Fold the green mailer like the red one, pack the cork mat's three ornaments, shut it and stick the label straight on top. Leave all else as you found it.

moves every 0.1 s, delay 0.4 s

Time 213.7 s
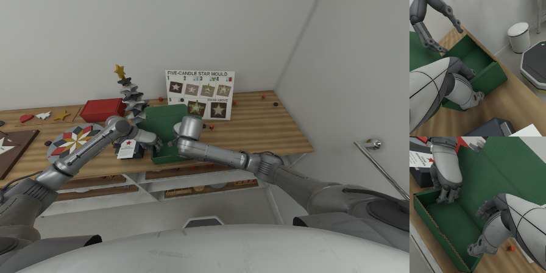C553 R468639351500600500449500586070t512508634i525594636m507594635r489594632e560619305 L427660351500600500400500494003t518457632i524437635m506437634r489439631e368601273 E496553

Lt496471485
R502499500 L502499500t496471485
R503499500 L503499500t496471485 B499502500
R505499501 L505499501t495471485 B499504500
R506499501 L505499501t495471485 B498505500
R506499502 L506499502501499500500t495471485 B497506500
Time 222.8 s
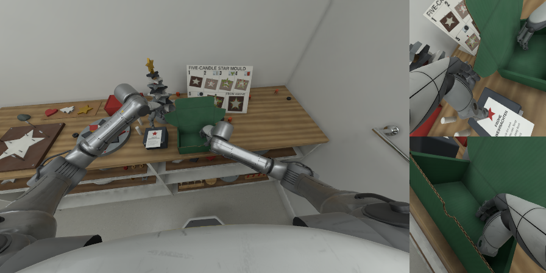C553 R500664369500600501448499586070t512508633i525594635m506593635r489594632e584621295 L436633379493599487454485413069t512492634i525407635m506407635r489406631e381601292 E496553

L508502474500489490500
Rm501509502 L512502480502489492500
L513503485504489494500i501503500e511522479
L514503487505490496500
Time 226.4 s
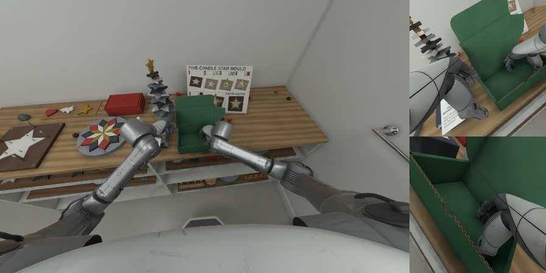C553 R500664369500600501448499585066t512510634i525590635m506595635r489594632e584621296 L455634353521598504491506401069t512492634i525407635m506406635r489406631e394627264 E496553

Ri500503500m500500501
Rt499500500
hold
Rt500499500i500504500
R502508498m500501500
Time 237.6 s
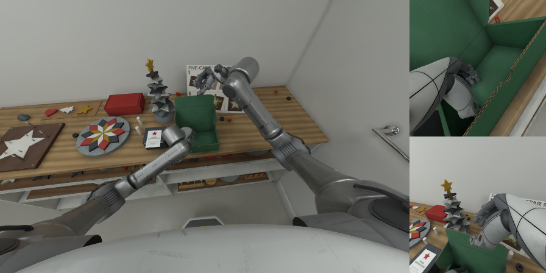C553 R489590389435576499482486597031t515527634i525574636m507574636r489575632e577608314 L474664366500600501470501405060t513485634i525410635m507408635r489406631e407627278 E496553

hold
R500500499t500502500i500497500m500497500r500498500
Rt500504499i500497499m500498499r500496500
Rt501513497i500492498m500496498r500497500
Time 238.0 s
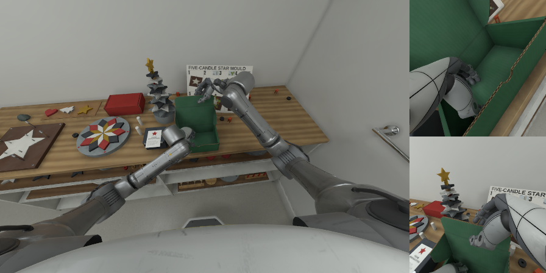C553 R489600390435576499482486597031t515527634i525574636m507574636r489575632e577613309 L474664366500600501470500405060t513485634i525410635m507408635r489406631e407627278 E496553

Rt500501500i500498500m500499500
Rt500506499i500496500m500497500r500497500
Rt499495501i500502501m500501501r500498500
Rt500500501i500499500m500497500r500497500
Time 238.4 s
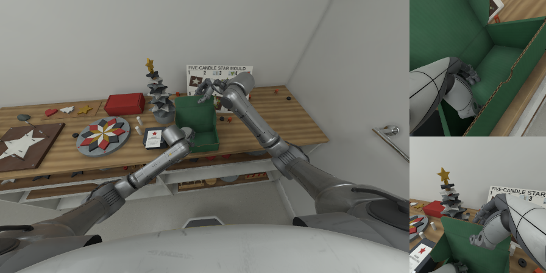C553 R489601389435576499482486597025t515530634i525571635m507572635r489572632e577613309 L474664366500600501470501405060t513485634i525410635m507408635r489406631e407627278 E496553

Rt500507498i500495498m500498499r500499500
Rt500499500i500499500m500499500
Rt500503499i500499500m500499500
Rt500509497i499496499m500497499r500497500
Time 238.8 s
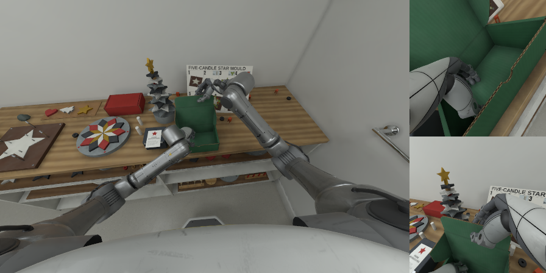C553 R489600389435576499482486597019t516534633i525568635m507570635r489569632e577613309 L474664366500600501470500405060t513485634i525410635m507408635r489406631e407627278 E496553

Rt500499501i500499500m500498500
Rt499499501
Rt500510497i499494498m500497499
Rt500498501i500500501m500499501
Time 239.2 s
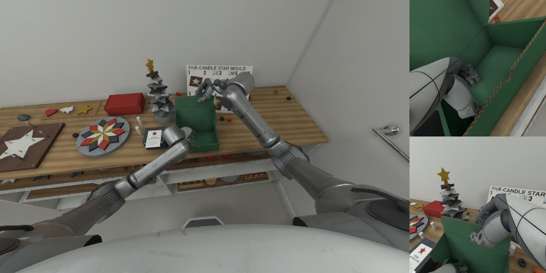C553 R489600389435576499482486597015t516536633i525566635m507568635r489568632e577613309 L474664366500600501470500405060t513485634i525410635m507408635r489406631e407627278 E496553

Rt500505499i500498500m500498500
Rt500512496i500494498m500497499r500496500
Rt499496501i501502500m500500501r500500499
Rm500500501r500498500
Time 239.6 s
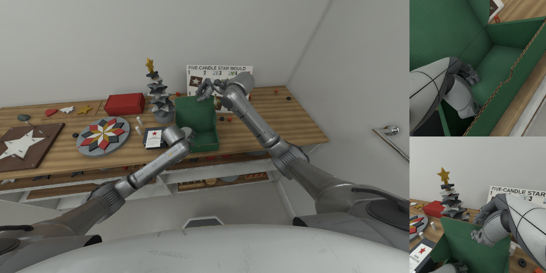C553 R489600389435576499482486597004t518543632i524561634m507565634r489565632e577613309 L474664366500600501470500405060t513485634i525410635m507408635r489406631e407627278 E496553

Rt499498501i500501500r500498500
Rt501515495i499492498m500496498r500498500
Rt503528488i498484494m499492496
Rt499494502i500504501m500499500
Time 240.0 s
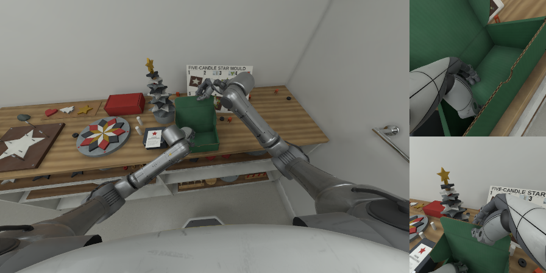C553 R489601389435576499482486597005t517542633i525563634m507564635r489564631e577613309 L474664366500600501470500405060t513485634i525410635m507408635r489406631e407627278 E496553

Rt499503499i499497499m500500501r500497500
Rt501514494i498490496m500497499
Rt502520491m500495498
Rt502521490i498488495m500495497
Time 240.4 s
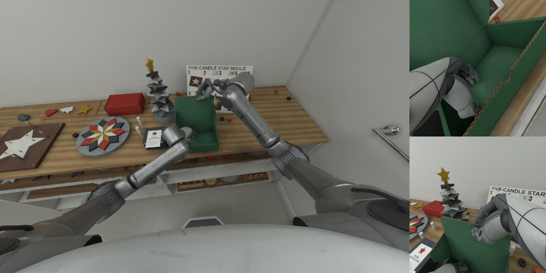C553 R489601389435576499482486597000t518546632i525561634m506560633r489562631e577613309 L474664366500600501470500405060t513485634i525410635m507408635r489406631e407627278 E496553

Rt502526487i498484493m500493497
R500499499501500500500t502526487
R500499495505500501500t502527486i497482492m499492496r500499500
R500500491509500502500t503528486m499491496r500498500
R501500488511500502500t503528486i497481492
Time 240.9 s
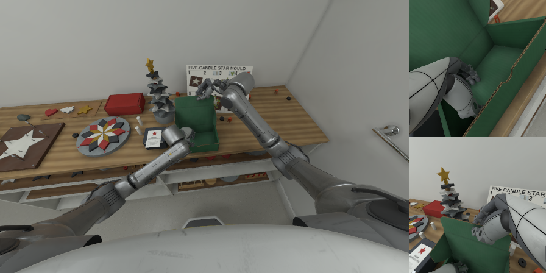C553 R489601389435576499482486597000t518547632i524561634m507560634r489559631e577613309 L474664366500600501470501405060t513485634i525410635m507408635r489406631e407627278 E496553

R501501488512500502500t502527486
R501502491514500503500t502527485i498479491m499490495
R500503493516499504500t502527486
R500505494517499503500t502527486r500499500
